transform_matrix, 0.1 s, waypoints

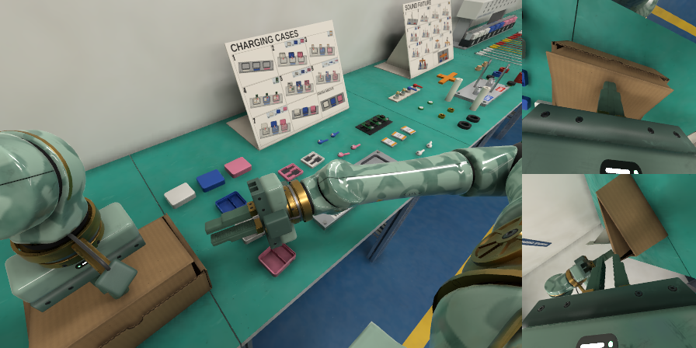R 408 -127 127, 35 91 -20, -36 -7 -93, 15. L 420 23 119, 0 1 -100, -12 99 1, 0. Base. Camera 189 -50 467, 57 -44 -69, -61 -79 0
right matrix: 0.866 -0.358 0.350 0.408 -0.398 -0.070 0.915 -0.127 -0.303 -0.931 -0.203 0.127; gripper: 0.015
left matrix: -0.993 -0.122 0.003 0.420 -0.122 0.993 0.007 0.023 -0.004 0.006 -1.000 0.119; gripper: 0.000
base: 0.000 0.000 0.000

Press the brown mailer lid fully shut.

right matrix: 0.864 -0.360 0.352 0.408 -0.404 -0.079 0.911 -0.127 -0.300 -0.929 -0.214 0.127
left matrix: -0.993 -0.120 0.006 0.421 -0.120 0.993 0.004 0.024 -0.006 0.003 -1.000 0.112
base: 0.000 -0.001 0.001
